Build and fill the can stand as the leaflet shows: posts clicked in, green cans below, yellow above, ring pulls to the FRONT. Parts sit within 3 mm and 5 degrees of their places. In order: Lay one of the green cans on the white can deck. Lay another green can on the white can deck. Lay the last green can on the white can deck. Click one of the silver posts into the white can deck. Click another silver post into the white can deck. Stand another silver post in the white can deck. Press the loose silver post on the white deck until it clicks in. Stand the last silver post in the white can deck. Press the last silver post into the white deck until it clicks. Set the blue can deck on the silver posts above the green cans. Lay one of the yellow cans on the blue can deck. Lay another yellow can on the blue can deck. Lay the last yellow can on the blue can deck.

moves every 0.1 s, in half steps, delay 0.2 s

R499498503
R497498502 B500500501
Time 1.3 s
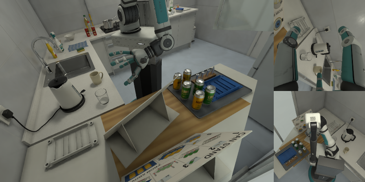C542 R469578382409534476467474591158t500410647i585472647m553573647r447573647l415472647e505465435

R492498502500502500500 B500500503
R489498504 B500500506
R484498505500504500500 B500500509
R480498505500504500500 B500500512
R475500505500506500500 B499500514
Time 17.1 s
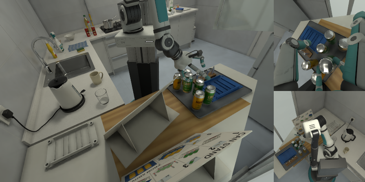C542 R566599394568573501427568499086t500450646i613463629m531541647r469540647l388463630e503461438

R443402506500508500500
R431410508500512500500t500498500r515498497
R421420507500512500500m485497497
R411432506500514500500m485498498r515498498
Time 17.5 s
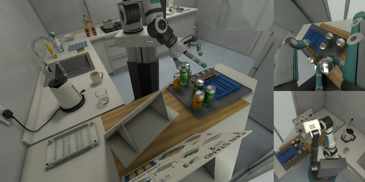C542 R556579395568573497427569502088t500448646i613463629m532541646r469541646l388463630e492451457

R403442504500516500500
R397452503500516500500
R393460500499516498500r516498498
R391468497499516498500
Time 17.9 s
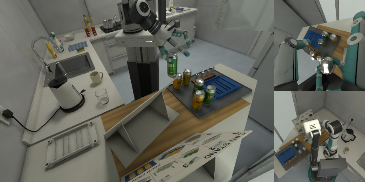C542 R537566395568572489428569510089t500448646i613463629m531542647r468542647l388463630e485447475

R389476493500518500500m484497497
R387482490500518500500
R385488487500518500500r516497497
R385494482500518500500
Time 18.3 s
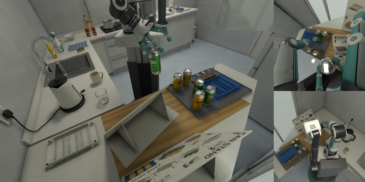C542 R514560394567571480431570518090t500448646i613463629m532543647r469543647l388463630e484447481

R386498477500518500500
R387502474500518500500r516496497
R389506470499518498500
R392510466499518498500
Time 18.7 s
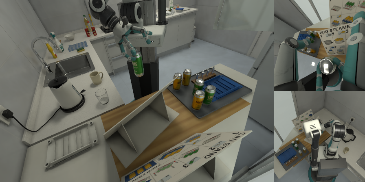C542 R490559389565571471435571527090t500448646i613463629m531543646r469543647l388463630e481447476

R393512461498518501500
R394516458498520501500r517495497
R397518456500520500500m483495497
R400520452500518500500
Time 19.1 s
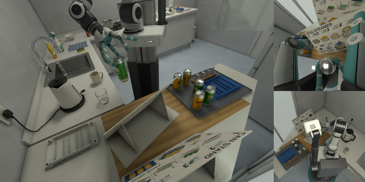C542 R468561381561570463439572535090t500448646i613463629m531543646r469543647l388463630e472450465

R404522448498518501500
R406524444498520501500
R410524442499520498500
R413526440499518498500
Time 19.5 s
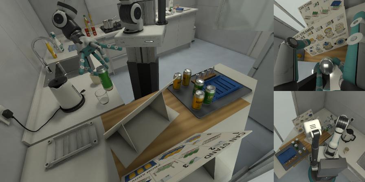C542 R447566370556569455445572542090t500448646i613463629m531543646r469543647l388463630e460455454

R416528436498518501500
R417530435498518501500r517494497
R421532433498518501500m483494497
R423532429498518501500m482494497
